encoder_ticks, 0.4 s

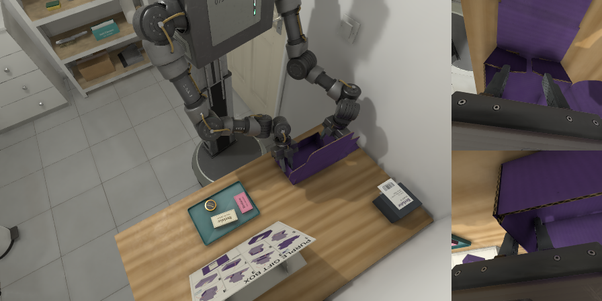R joints 26 1 -77 69 18 -73 69, 480 -9 788, 49 -13 -86, 20 98 -4, 26. L joints 23 -1 14 65 -66 -89 -44, 511 210 821, -1 -14 -99, 99 -14 1, 58. Torso joints 915. Base. Camera 778 -505 1851, -44 27 -86, 61 79 -6
2338,2060,1176,2828,2256,1213,2830,26,2308,2033,2202,2787,1296,1039,1546,58,915,0,0,2048

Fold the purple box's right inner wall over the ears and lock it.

2338,2054,1179,2795,2248,1214,2823,12,2301,2049,2171,2773,1319,1070,1544,60,914,0,0,2048
